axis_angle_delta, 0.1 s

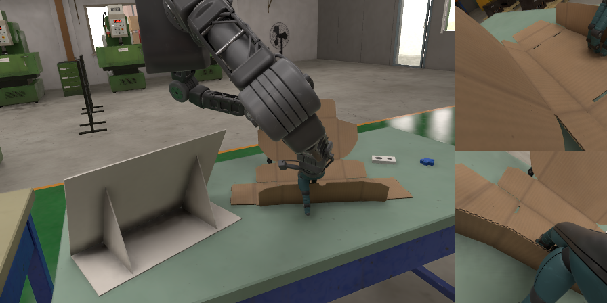R 321 -167 18, 0 -4 -100, 30 95 -3, 96, tips 15 -12 123, 21 106 124, 4 107 125, -13 107 121. L 327 95 31, -16 -16 -98, -93 35 9, 55, tips 15 -12 125, 21 -82 126, 4 -82 125, -12 -82 122. Base. Camera -20 -1008 521, 13 93 -35, 98 -16 -7

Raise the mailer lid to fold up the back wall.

right position: -0.3 -0.8 -1.2; rotation: -0.89 0.43 -0.15 3.7; gripper: 8.8; thumb: 0.0 0.0 0.0; index: 0.0 0.0 0.0; middle: -0.3 -0.9 0.4; ring: 0.0 0.0 0.0
left position: -0.1 -0.9 1.1; rotation: -0.95 0.32 0.05 9.5; gripper: 5.5; thumb: 0.0 0.0 0.0; index: 0.0 0.0 0.0; middle: 0.0 0.0 0.0; ring: 0.0 0.0 0.0
base: 0.0 0.0 0.0
